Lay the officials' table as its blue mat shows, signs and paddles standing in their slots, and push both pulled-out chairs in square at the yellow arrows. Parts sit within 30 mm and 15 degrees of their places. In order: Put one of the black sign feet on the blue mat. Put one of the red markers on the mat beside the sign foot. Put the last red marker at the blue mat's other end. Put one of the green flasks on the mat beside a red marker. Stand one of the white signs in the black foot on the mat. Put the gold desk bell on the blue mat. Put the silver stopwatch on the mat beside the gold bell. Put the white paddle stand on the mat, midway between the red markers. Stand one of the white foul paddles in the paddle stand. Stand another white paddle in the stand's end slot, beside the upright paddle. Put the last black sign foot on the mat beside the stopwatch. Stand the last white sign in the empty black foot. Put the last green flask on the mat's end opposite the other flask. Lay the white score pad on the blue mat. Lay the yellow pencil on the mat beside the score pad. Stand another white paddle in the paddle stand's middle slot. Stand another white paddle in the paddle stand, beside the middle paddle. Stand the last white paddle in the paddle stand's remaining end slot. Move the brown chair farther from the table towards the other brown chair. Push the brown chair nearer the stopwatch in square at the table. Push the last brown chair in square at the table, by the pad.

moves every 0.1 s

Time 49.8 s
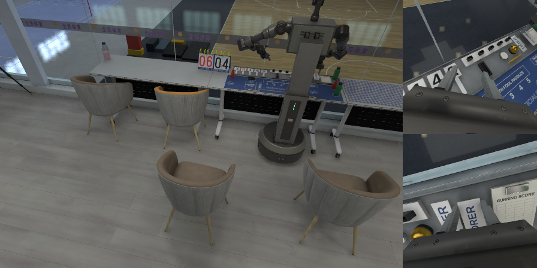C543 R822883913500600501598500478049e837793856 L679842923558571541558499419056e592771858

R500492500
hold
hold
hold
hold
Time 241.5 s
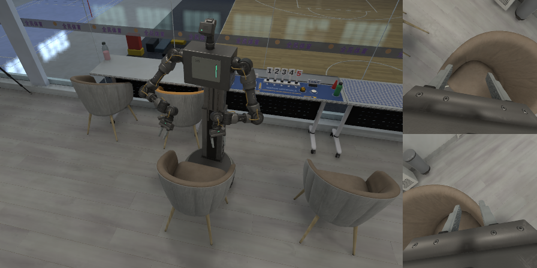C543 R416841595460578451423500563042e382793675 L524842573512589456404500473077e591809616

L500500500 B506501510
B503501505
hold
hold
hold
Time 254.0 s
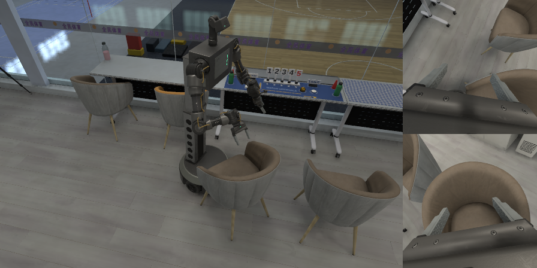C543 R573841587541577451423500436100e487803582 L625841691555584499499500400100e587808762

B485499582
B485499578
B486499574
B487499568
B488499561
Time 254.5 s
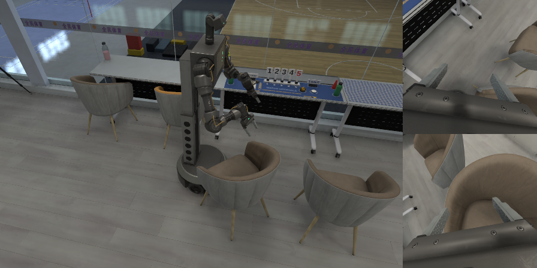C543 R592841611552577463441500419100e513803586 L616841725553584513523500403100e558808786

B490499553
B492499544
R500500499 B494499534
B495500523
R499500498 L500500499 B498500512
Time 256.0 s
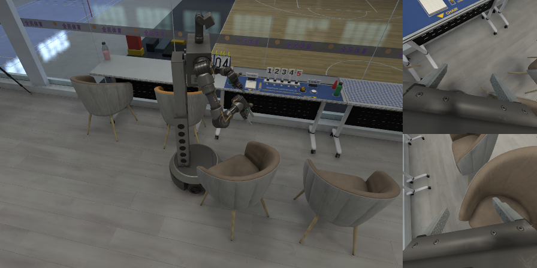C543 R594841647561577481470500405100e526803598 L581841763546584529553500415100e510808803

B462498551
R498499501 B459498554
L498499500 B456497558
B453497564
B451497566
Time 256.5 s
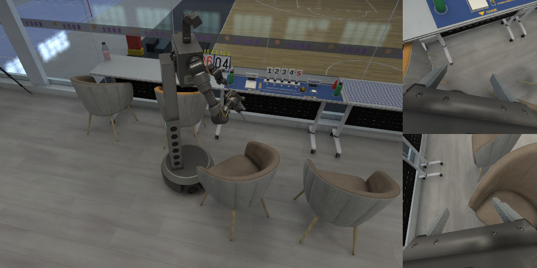C543 R580841672563577494491500400100e525803608 L542841782539584538570500429100e466808805

R500500500 B448497568
B445496574
L498499499 B443496577
B442495579
B439495582
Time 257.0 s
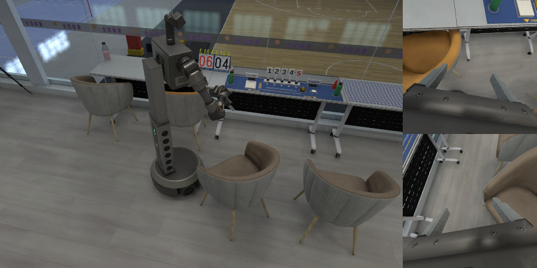C543 R558841695563577510516500401100e520803621 L494841793528584547585500448100e410808795

B438495584
L500499499 B437495583
B436494586
B435494587
B435494588
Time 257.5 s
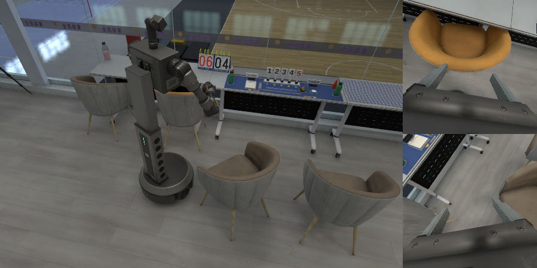C543 R519841717556577531549500413100e510803633 L425841787511584554598500481100e351808764

B435494587
L501500499501499500500 B434494588
B435494586
B435494587
B435494586
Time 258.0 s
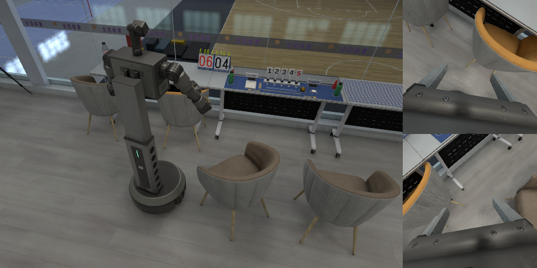C543 R477841725542577548574500433100e496803642 L366841760492583555599500514100e303808715

B437494583
B439495580
B440495579
B442495576
B443495575
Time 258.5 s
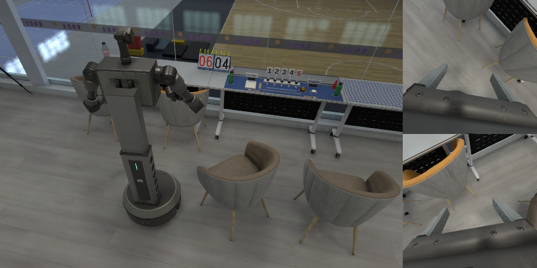C543 R442841720528577557590500456100e481803646 L326841723477583550591500541100e275808656

B446496569
B448496565
B450497563
B453497559
B456497556
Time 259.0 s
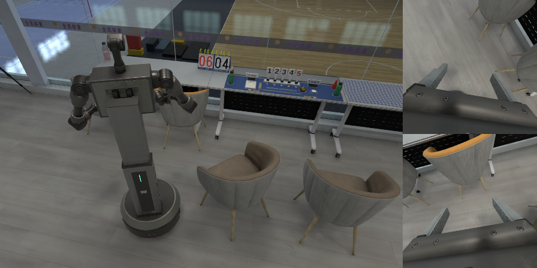C543 R409841705511577563599500483100e468803645 L296841676464583542576500565100e267808603

B459498552
B462498546
R501500500 L501500501 B466498541
B469499538
B473499532
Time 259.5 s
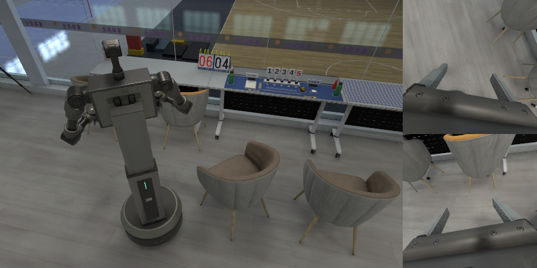C543 R392841692500577564600500499100e459803643 L286841645458583536565500576100e269808563

R501500501 B477499527
L500500501 B481499523
B484499519
B488500514
R501501500 L501500501500501500500 B492500509
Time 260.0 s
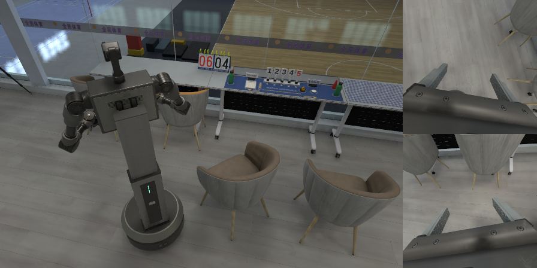C543 R385841684495577564600500508100e456803640 L283841628455583532558500582100e273808545

B496500506
L500500502 B498500505
R499500501 B496500505
B492500506
B488500507
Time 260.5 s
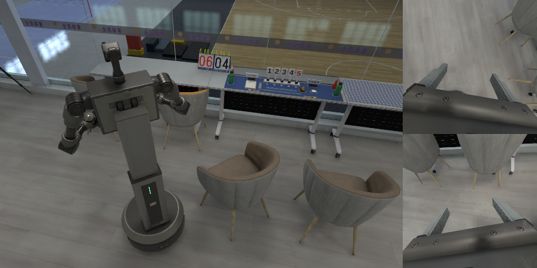C543 R384841682493577563599500510100e456803639 L283841624454583531557500582100e274808541

R501499498500500500500 B484500508
R501499499 B479500510
B475500511
B471500513
B467500514
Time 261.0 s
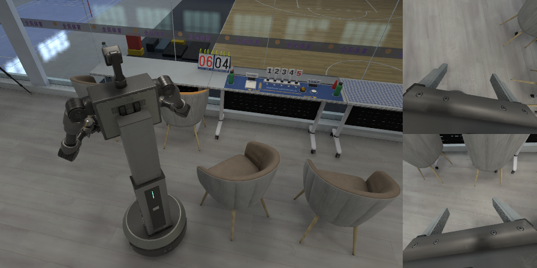C543 R383841671490577563599500515100e456803632 L285841608453583529553500585100e280808525

B463499517
B459499520
L500500498 B456499521
B452499522
R500500499 B449499525
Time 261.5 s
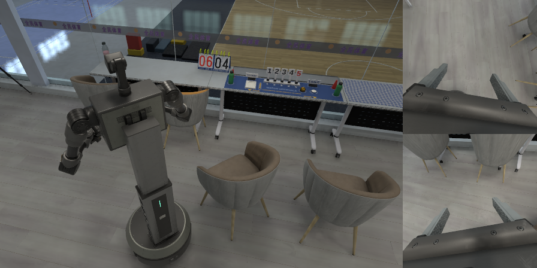C543 R383841650485577562597500524100e460803619 L291841579451583525545500589100e292808498

B446499527
B443499529
B439499532
B437498534
B435498536
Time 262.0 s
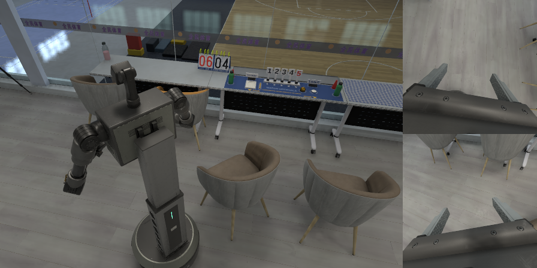C543 R386841622478577560594500535100e466803600 L303841540448583519534500594100e314808461

B432498536
B430498536
B429498539
B427498540
B425497541
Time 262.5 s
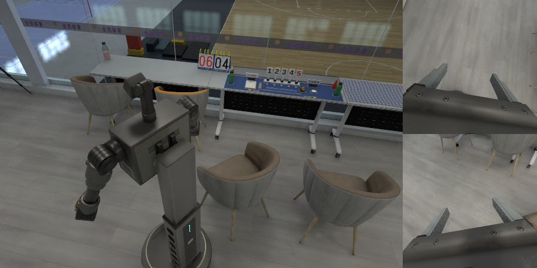C543 R395841589470577556588500547100e477803579 L324841497446583512521500598100e345808420

L501499499 B425497542
B424497541
B422497541
R500500501 B421497543
B421497543
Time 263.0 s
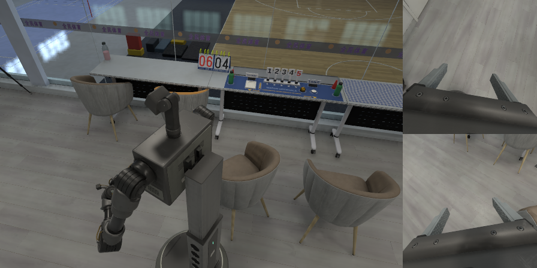C543 R407841559462577551581500559100e491803558 L350841457445583504507500600100e385808381

B422497542
B421497543
B422497542
B422497542
B424497541
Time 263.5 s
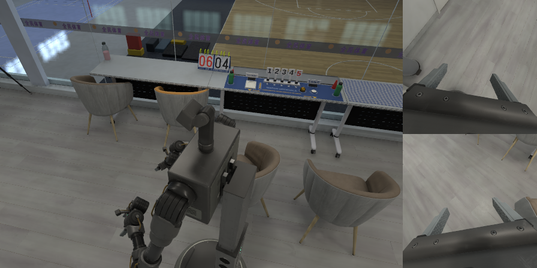C543 R428841523454577544569500572100e509803539 L389841414445583495490500600100e432808348

B424497541
B426497540
B426497539
B428497538
B430497537
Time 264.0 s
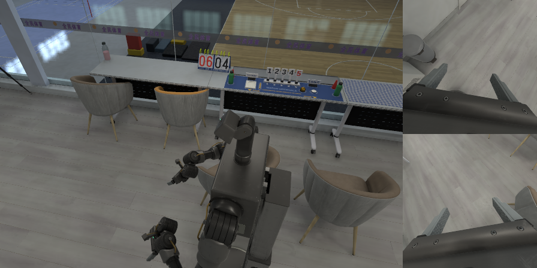C543 R450841497448577537558500581100e528803524 L428841383446583486476500597100e480808323

B433497536
B436498533
B438498531
B441498531
B443498531
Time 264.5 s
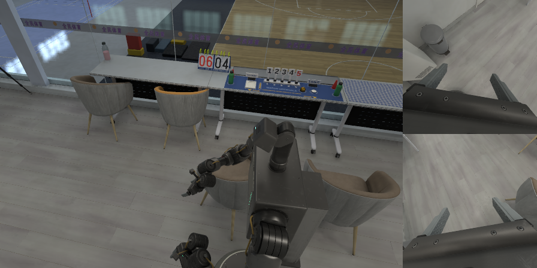C543 R470841479444577531548500588100e546803513 L461841363448583480465500594100e525808308

B446498528
B449498525
L499500501 B453499523
R499501501 B456499521
B461499520
